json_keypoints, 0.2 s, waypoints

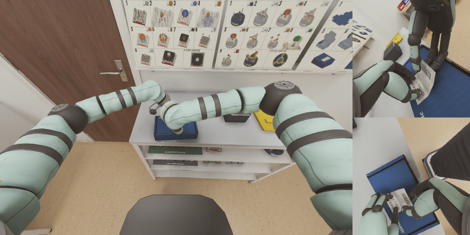R 469 4 97, 83 20 -52, -47 -26 -84, 16, tips 13 25 104, 17 54 105, 4 54 105. L 518 2 72, 1 -1 -100, -5 100 -1, 23, tips 13 -23 103, 17 -59 105, 4 -59 104. Base. Head 0 45. Camera 117 0 548, 65 0 -76, 0 -100 0
{"right": {"points": [369.2, -19.1, 160.3, 477.1, 8.9, 112.5, 460.1, -0.3, 82.3], "thumb": [12.7, 25.4, 104.1], "index": [17.4, 53.9, 105.0], "middle": [3.7, 53.9, 105.1]}, "left": {"points": [516.8, 3.7, 191.5, 516.5, 24.0, 71.3, 518.9, -19.0, 71.7], "thumb": [13.3, -23.2, 103.5], "index": [17.3, -59.1, 104.8], "middle": [3.6, -58.7, 104.5]}, "base": [0.0, 0.0, 0.000], "head": [0.001, 0.780]}

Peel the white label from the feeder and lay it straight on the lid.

{"right": {"points": [369.1, -20.4, 161.2, 477.2, 7.7, 113.5, 459.9, -1.6, 82.8], "thumb": [13.5, 25.1, 104.1], "index": [17.4, 53.6, 104.9], "middle": [2.7, 53.6, 104.3]}, "left": {"points": [516.9, 4.0, 186.0, 516.4, 27.4, 65.9, 519.3, -20.6, 66.2], "thumb": [12.4, -18.8, 104.5], "index": [17.3, -60.0, 105.0], "middle": [3.6, -60.7, 105.4]}, "base": [0.0, -0.7, 0.001]}
